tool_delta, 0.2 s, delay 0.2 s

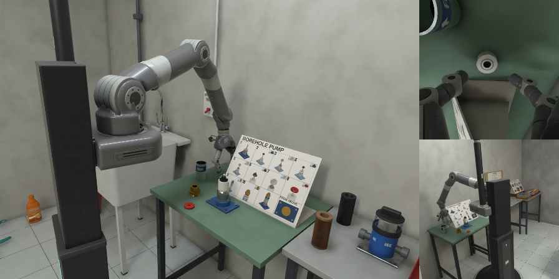R 103 575 1356, 9 100 -3, 70 -4 71, 70, tips 0 -48 176, 30 125 157, 0 45 178, -30 123 158. Base. Camera 659, 1 30 95, 100 -4 0

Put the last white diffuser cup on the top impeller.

R503498532500500500492t500504500i500500499m500497500r500502499 B500500500
